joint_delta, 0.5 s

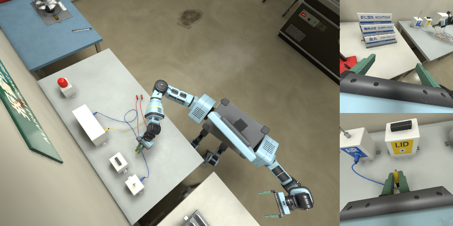R joints -22 106 60 114 -114 56 50, 599 -411 902, 70 -3 -72, -5 -100 0, 14. L joints 39 70 50 124 114 -87 172, 399 383 1055, 60 -60 -53, -70 -71 0, 110. Torso joints 269. Base. Camera 810 -189 2186, -41 -16 -90, -61 78 13

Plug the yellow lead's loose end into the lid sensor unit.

R461569481405462485591486 L500500501500500500500500
